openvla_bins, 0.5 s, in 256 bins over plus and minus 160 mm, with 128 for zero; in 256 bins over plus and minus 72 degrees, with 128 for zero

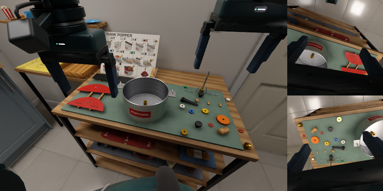R 188 -71 276, 0 76 65, -99 -10 12, 110. L -125 -16 273, 0 76 65, -99 -10 12, 110. Base. Head 9 41. Camera 1312, 0 -76 -65

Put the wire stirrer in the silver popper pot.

128 128 128 128 128 128 255 128 128 128 128 128 128 255 185 191 135 128 128
